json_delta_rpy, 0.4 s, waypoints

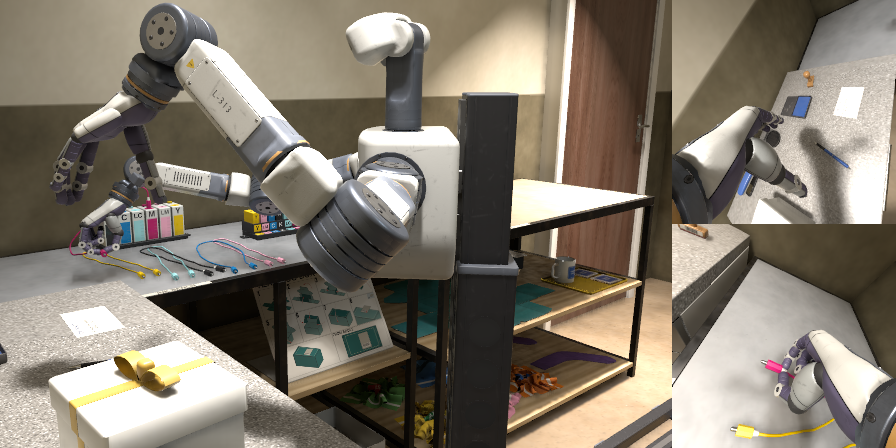R 748 -109 61, -11 18 -98, 85 53 0, 0, tips 17 36 106, 19 54 107, 7 45 64, -10 41 57, -22 40 52. L 421 461 314, 0 0 -100, -100 0 0, 96, tips 15 12 123, 21 -106 124, 4 -106 125, -13 -107 122, -28 -104 102. Base. Camera 38 1239 458, 11 -97 -22, -99 -12 0

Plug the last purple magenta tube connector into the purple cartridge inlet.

{"right": {"position": {"x": -50.4, "y": -86.4, "z": 30.0}, "rotation": {"roll": -11.8, "pitch": -7.3, "yaw": -1.1}, "thumb": {"thumb_x": 1.2, "thumb_y": 7.7, "thumb_z": -4.1}, "index": {"index_x": 1.1, "index_y": -7.6, "index_z": -4.1}, "middle": {"middle_x": 0.0, "middle_y": 0.0, "middle_z": -0.1}, "ring": {"ring_x": -0.6, "ring_y": 1.5, "ring_z": -1.6}, "little": {"little_x": 0.3, "little_y": 0.0, "little_z": -0.1}}, "left": {"position": {"x": 0.2, "y": 0.4, "z": 0.4}}, "base": {"forward": -0.5, "left": -0.5, "turn_left": 0.0}}
